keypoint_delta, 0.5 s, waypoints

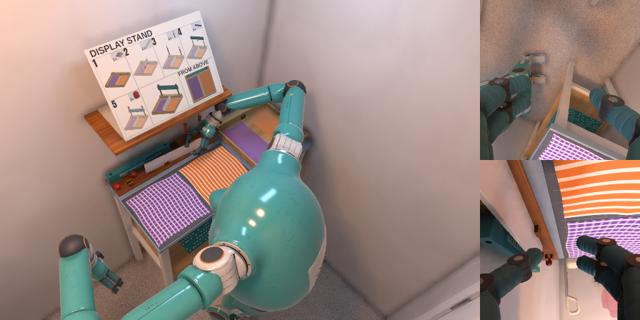R -115 1173 1006, -55 73 -41, 62 3 -79, 34, tips 0 -26 145, 12 25 146, -12 25 146. L -324 1122 398, 15 99 -1, -89 14 43, 60, tips 0 39 146, 12 -38 146, -12 -38 146. Base. Camera 1270, 7 77 63, 100 -8 0

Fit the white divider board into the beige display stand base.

R418508499497504515502510508t500500500i500501500m500501500 L500500500496502501504500497t500500500i500500500m500500500
